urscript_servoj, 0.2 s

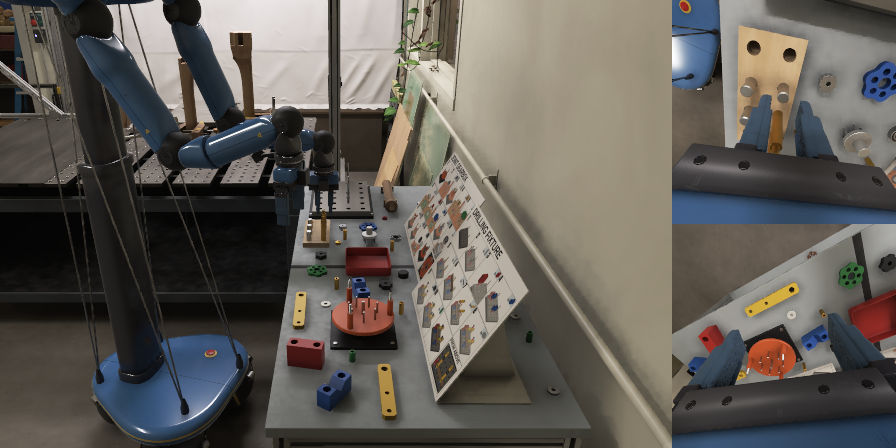R joints 1 28 87 0 -114 -1, 586 -228 257, 0 0 -100, 0 100 0, 94. L joints -2 16 73 0 -89 -72, 533 202 86, 0 0 -100, 96 28 0, 30. Torso joints 845. Base. Camera 1051 -1412 798, -26 87 -41, 96 28 0
servoj([0.0243, 0.4808, 1.5108, -0.0001, -1.9919, -0.0243]) # right
rq_move(0) # right
servoj([-0.0321, 0.2790, 1.2803, -0.0033, -1.5565, -1.2550]) # left
rq_move(175) # left
set_torso([0.845])
set_base([0.000, 0.000, 0.0000])

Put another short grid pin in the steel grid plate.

servoj([-0.0306, 0.2823, 1.2315, -0.0028, -1.5114, -1.2556]) # left
